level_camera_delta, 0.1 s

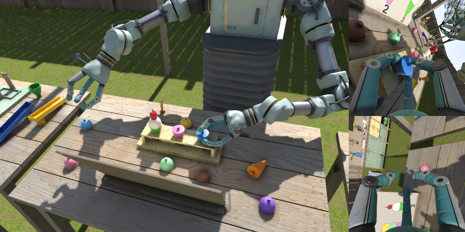R -360 492 664, -63 57 -53, 44 82 37, 40, tips 0 -28 147, 24 14 147, -24 14 146. L 53 640 624, -95 32 -7, -32 -95 -3, 34, tips 0 21 147, 25 -9 146, -25 -9 147. Base. Camera 732, -5 66 75, 100 8 0

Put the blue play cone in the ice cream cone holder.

R500500500t500500500i500500500m500500500 L501491500500500500484t500494498i485502495m516503495 B500500500
